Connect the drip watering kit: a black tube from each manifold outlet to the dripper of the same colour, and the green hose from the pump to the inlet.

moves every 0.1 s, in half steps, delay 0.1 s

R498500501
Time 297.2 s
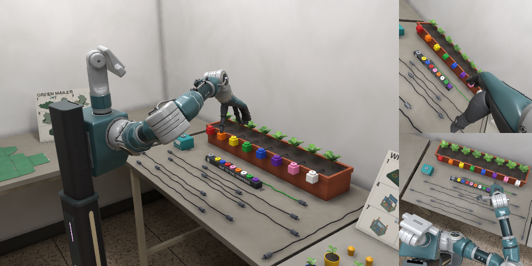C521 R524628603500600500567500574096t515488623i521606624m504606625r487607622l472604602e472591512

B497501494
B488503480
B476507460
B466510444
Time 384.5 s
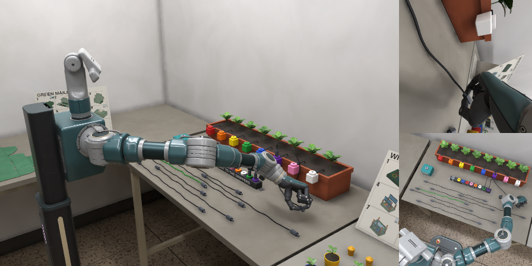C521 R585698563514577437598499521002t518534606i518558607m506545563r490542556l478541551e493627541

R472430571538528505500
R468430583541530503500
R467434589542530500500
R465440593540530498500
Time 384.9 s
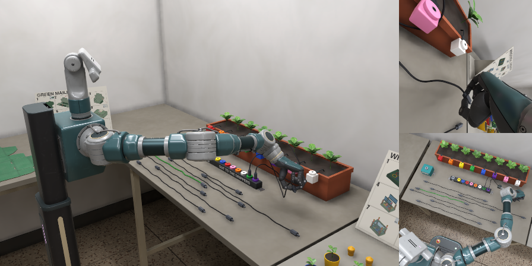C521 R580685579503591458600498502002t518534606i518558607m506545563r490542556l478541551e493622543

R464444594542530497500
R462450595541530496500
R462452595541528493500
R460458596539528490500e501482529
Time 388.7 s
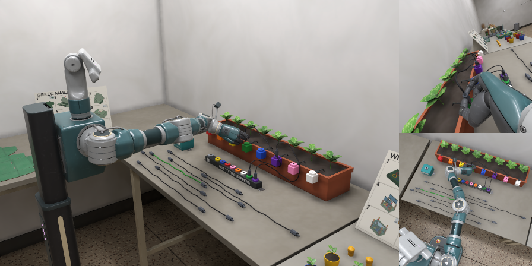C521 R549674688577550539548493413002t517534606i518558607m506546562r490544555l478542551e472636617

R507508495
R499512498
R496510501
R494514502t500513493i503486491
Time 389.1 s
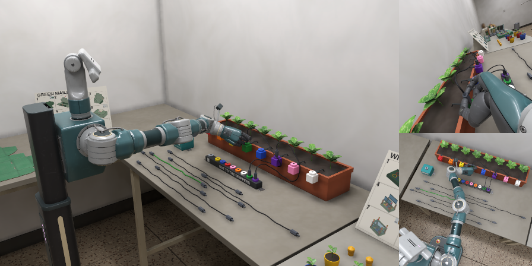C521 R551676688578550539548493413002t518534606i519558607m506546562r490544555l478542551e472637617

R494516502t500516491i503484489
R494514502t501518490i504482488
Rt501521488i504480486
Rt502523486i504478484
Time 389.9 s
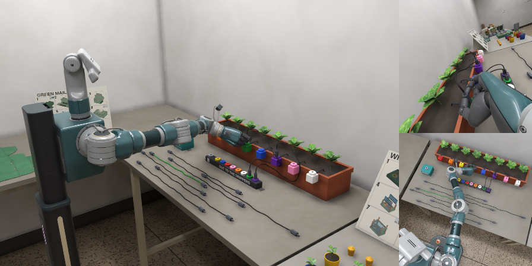C521 R551676688578550538548493412001t518535605i519558607m506546562r490544555l478542551e471638618

R487528506
R487532509
R487536509t503523485i505476483
R485540510
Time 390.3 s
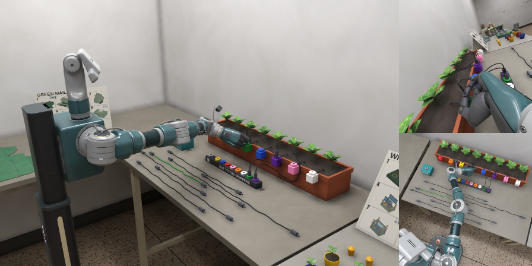C521 R551678688578549538548492412001t519536604i519559607m506546562r490544555l478542551e469640619

R485540510
hold
Rt499520488i505475481
hold
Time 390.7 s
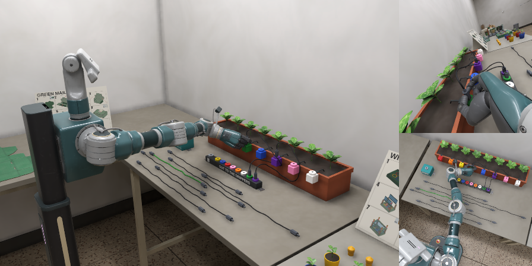C521 R551679688579549538547492412000t523539602i519560608m506546562r490544555l478542551e467641621

hold
R489524505t499510495i502485492
R491516504t500499500i500499500
R494506502t500499500i499500500
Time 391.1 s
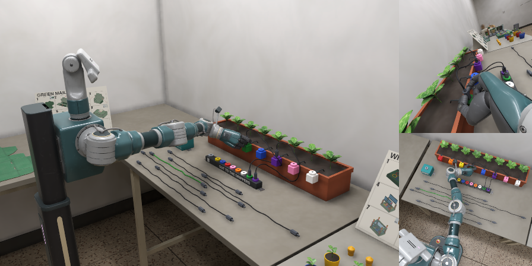C521 R550679688578549538548492412000t523539602i520561608m506546562r490544555l478542551e467641621

R497498500t500498501i498500500
R496490498t500498500i499500499
R496490498t500497500i500500499
R496486498503500500500t500495501i499502499
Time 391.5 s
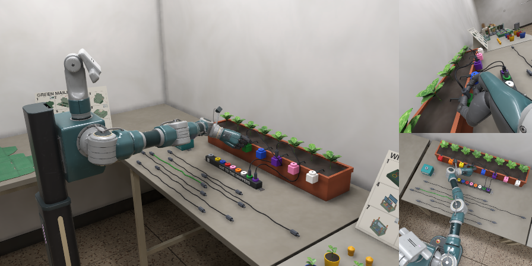C521 R550679689577550539548493413002t523537603i519563609m506546562r490544555l478542551e469640619

R497480495502500503500
R497474492503500505500t500499500
R499474491505500507500
R498476494506502505500t498499501m500499505r500498504l500498503
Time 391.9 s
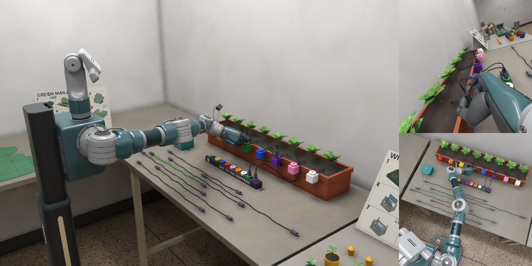C521 R550676688576551540548495413008t523533603i518565608m506546562r490544555l478542551e472637617

R497480495t496497503m500499506r501496505l501497505
R496488498501500502500t496496503m500498508r500498504l501497505
Rt497497502m500499507r500498504l501499505
Rt498498501r500498503
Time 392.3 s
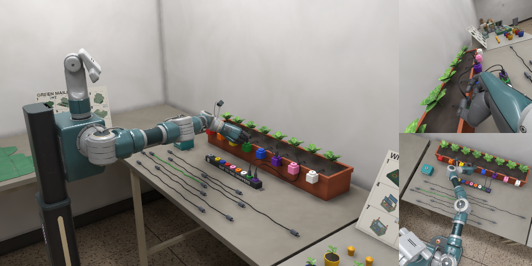C521 R550672687575552540548499412009t520531605i518565608m506544568r490540560l479539555e474634615

Rm500500503r500499503l500500503
Rr500500502
Rt499505500i500495500m500500501r500501503
R496498498t500505500
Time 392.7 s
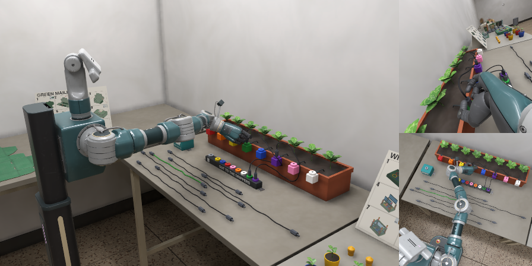C521 R550672687575552540548499412010t518529606i518565608m506543574r490539564l478539559e474634615

Rt500504500i500495500
Rt500502500i500496500
R497498500
Rt500501500
R497500500t500498500i500499499
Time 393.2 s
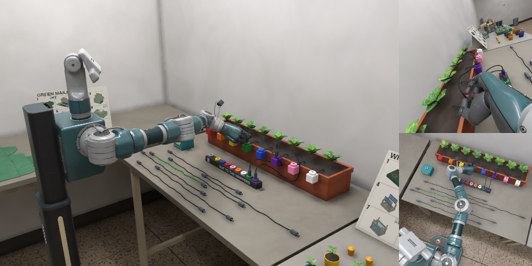C521 R550672687575552540548499412001t517535606i518559608m506543574r490540566l478539559e474634615

R497504500t501503498i501495497m500500499r500500499
R496510501t500501500i500499500m500500501r500501500
R496516501t500503499i500497499m500501500
R495520503t500507497i501493497m500500498r500501498l501500498
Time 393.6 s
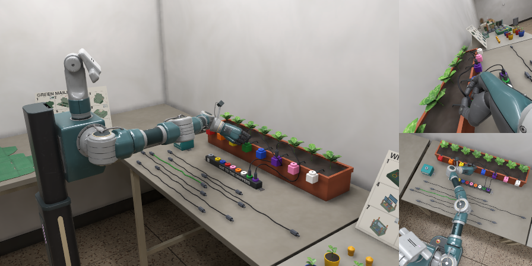C521 R550673687575552540548499412000t518536605i519557607m506543574r490540565l478539559e474634615

R495526503m500500497r500500497
R493534505i501494498m500500497l501501497
R493540505t500504499i501495499m500500497r500500497
R493542507t499503499m500500497r500500497l500500498
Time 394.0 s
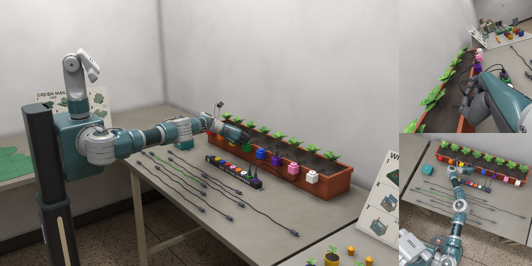C521 R551674687576551540548498412000t520538604i519555605m506544571r490541563l479540556e473636616

Ri500496500m500500497l500500498
Rm500500497r500500497l500500498
Rt498502500i500497500m500500497l500501498
Rm500500497r500501497l500501498
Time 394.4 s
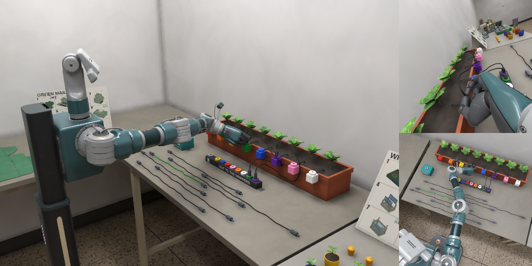C521 R551675687576551540548498412000t520538604i519555605m506544567r490541560l479540554e472637617

Rm500500497l500501498
R493522505m500501498l500501498
R494514502m500501498r499501498
R493504500m500501499
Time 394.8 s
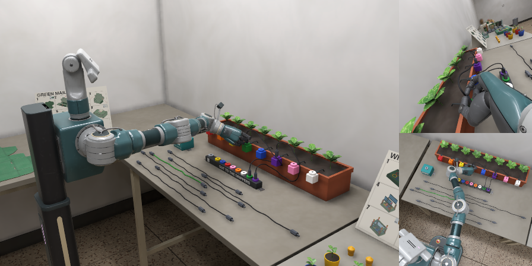C521 R551675687576551540548498412000t520538604i520555605m506544564r490541557l478541551e472637617

R494496499
R494496499
Rt499501500i500498500r500501500
Rm500500502r500501501l500500501
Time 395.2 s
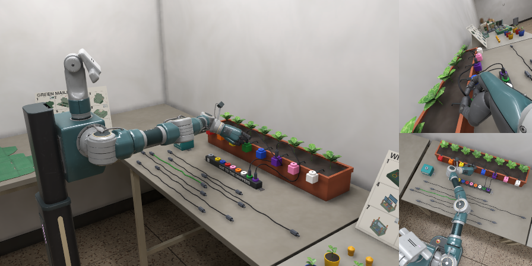C521 R550675687575552540548499412000t519538605i519555607m506545563r490542556l478542551e473635616

Rt499500501i500499500m500499503r500500502l501499502
R496498501m500499504r500499503l501499503
Rm500499504r500499504l501499503
Ri500499500m500500504l500499503
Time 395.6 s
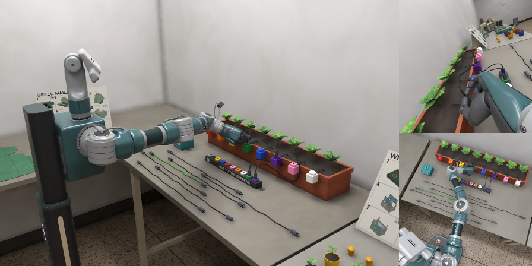C521 R550674687575552540548499412000t518537606i519556607m506544566r490542559l479541553e474635615

Rt500499500i499500500m500500502
R497502500t499494501i499506500m500500502r500500502l500499502
Rt499489501i498511500m500501503r500500502l501499504
Rt499489501i498512500m500501504r500500502
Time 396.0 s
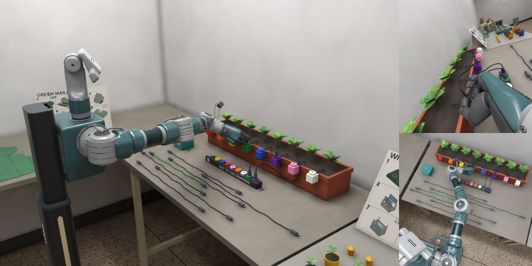C521 R550674687575552541548499412001t518535606i518558607m506544569r490541562l478539556e474635615

Rt499491502i499509500m500500502r500500502l500500502
Rt500496500m500500502r500500502l500500501
R491490494i500501500m500499502
R481476487t500500499r500499501
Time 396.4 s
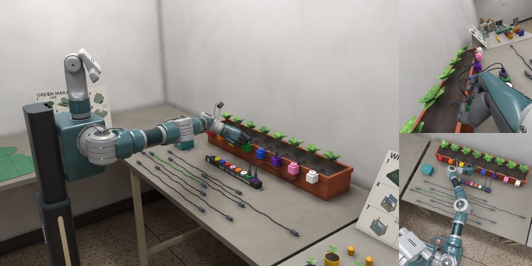C521 R550675688575552540548499412017t517524607i517569607m506544573r490541564l478539559e474635615

R470464472500498503500r500499501
R463458455497494507500
R465466439492486513500
R473482431483474522500r500500501
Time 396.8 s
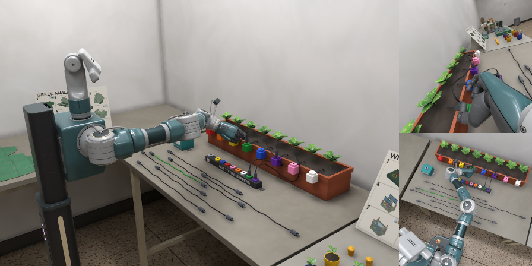C521 R544668681572555542550499414016t517525606i517569608m506543574r490540565l478539560e480629607

R484500433476466529500
R493510441473464531500
R498518448472462530500
R498520452471462528500
